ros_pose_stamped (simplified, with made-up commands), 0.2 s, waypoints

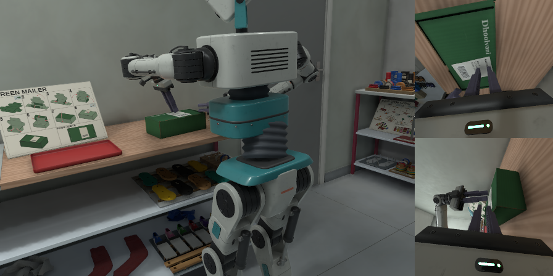R 479 -79 962, 72 69 -3, -2 -2 -100, 14. L 592 8 953, 0 -38 -93, 100 1 0, 20. Base. Camera -816 770 1253, 80 -54 -28, -57 -82 -6
right_pose: {position: {x: 0.4788, y: -0.0794, z: 0.9620}, orientation: {x: -0.660, y: 0.281, z: -0.273, w: 0.641}}
right_gripper: {position: 0.0140}
left_pose: {position: {x: 0.5917, y: 0.0079, z: 0.9534}, orientation: {x: 0.691, y: 0.697, z: -0.135, w: 0.135}}
left_gripper: {position: 0.0197}
base: {forward: 0.0000, left: 0.0000, turn_left: 0.000}

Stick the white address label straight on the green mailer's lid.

right_pose: {position: {x: 0.4733, y: -0.1187, z: 0.9719}, orientation: {x: -0.676, y: 0.244, z: -0.235, w: 0.654}}
right_gripper: {position: 0.0297}
left_pose: {position: {x: 0.5719, y: 0.0070, z: 0.9696}, orientation: {x: 0.691, y: 0.697, z: -0.136, w: 0.135}}
base: {forward: 0.0000, left: 0.0001, turn_left: 0.001}
